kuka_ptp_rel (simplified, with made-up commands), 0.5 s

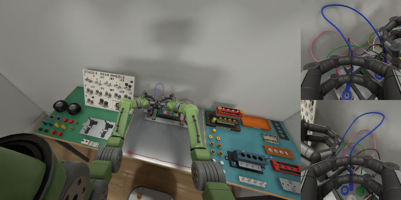R joints -9 2 46 46 64 -59 48, 679 46 986, 57 67 -47, 77 -64 0, 0, tips 18 -7 131, 18 6 132, -18 7 131, -18 -7 131. L joints 8 0 40 54 69 -64 45, 692 117 967, 69 -56 -47, -63 -78 0, 0, tips 19 5 130, 18 -5 132, -18 -6 131, -18 7 131. Torso joints 793. Base. Camera 112 18 1637, 65 14 -75, 21 -98 0

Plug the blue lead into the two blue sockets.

R: PTP_REL {A1 -0.10, A2 0.42, A3 -0.38, A4 -0.37, A5 0.01, A6 0.31, A7 -0.29}
L: PTP_REL {A1 0.10, A2 0.24, A3 -0.37, A4 -0.31, A5 0.22, A6 0.21, A7 -0.53}
L: SET_thumb({thumb_x 0.0, thumb_y 4.9, thumb_z 3.9})
L: SET_index({index_x 0.0, index_y -7.9, index_z 6.8})
L: SET_middle({middle_x 0.0, middle_y -7.9, middle_z 6.9})
L: SET_ring({ring_x 0.0, ring_y 7.9, ring_z 6.0})
